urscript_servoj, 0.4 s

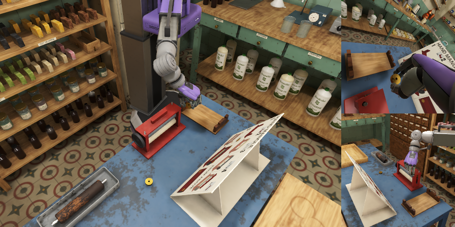R joints 62 86 160 35 -86 -94, 438 -504 161, -2 -3 -100, 88 48 -3, 22, tips 15 26 122, 24 64 123, 6 64 123, -8 28 67, -16 30 58. Torso joints 693. Base. Camera 737 -1162 852, -35 60 -72, 85 53 2
servoj([1.0800, 1.4966, 0.160, 0.6162, -1.5017, -1.6340])
rq_move(194)
set_thumb([0.015, 0.026, 0.122])
set_index([0.024, 0.064, 0.123])
set_middle([0.006, 0.064, 0.123])
set_ring([-0.008, 0.028, 0.067])
set_little([-0.016, 0.030, 0.058])
set_torso([0.693])
set_base([0.000, 0.000, 0.0000])

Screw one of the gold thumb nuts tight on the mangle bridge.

servoj([1.1378, 1.5542, 0.191, 0.4890, -1.9295, -2.1862])
rq_move(235)
set_thumb([0.016, 0.041, 0.118])
set_index([0.023, 0.055, 0.121])
set_middle([0.006, 0.057, 0.120])
set_ring([-0.008, 0.028, 0.064])
set_little([-0.016, 0.031, 0.057])
set_base([0.000, 0.000, -0.0001])
